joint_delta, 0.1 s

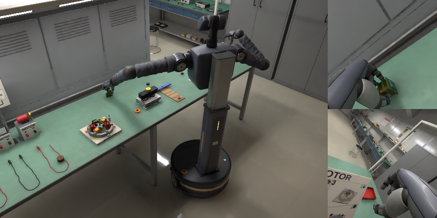R joints 3 61 22 129 37 -78 30, 498 -450 1103, 40 -21 -89, 88 -17 44, 22, tips 15 21 124, 15 73 126, 6 43 74, -10 41 66, -21 39 59. L joints 11 87 -46 81 37 -17 67, 468 655 822, 15 8 -98, -88 -44 -17, 23, tips 15 -20 124, 15 -73 126, 7 -43 74, -10 -40 66, -21 -39 60. Torso joints 703. Base. Camera -1414 881 1997, 76 -28 -59, -34 -94 1

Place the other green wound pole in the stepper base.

R500500500500500500500499t500499500i500500500m500500500r500500500l500500499 L500498500499499500500493t500496500i500506500m500500500r500500500l500500500 B500500500
